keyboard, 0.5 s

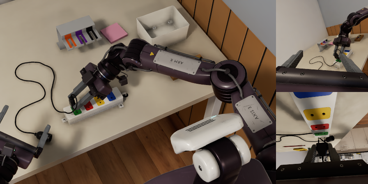R -180 1126 810, -70 61 -37, 46 0 -89, 34. L -282 981 641, 22 7 97, 88 42 -23, 110. Camera 1203, 1 80 60, 100 -2 0

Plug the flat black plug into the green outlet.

R> d7 f6 w2 i1 x32
